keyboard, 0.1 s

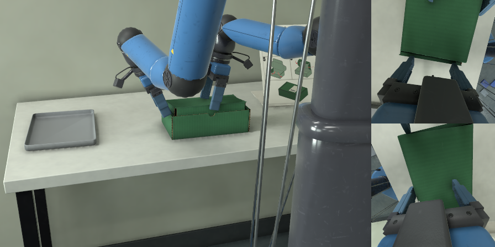R 72 438 1315, -21 98 -3, -23 -2 97, 94. L -73 455 1304, 38 92 9, 25 0 -97, 93. Base. Camera 537, 0 36 93, 100 0 0

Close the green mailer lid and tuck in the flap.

-
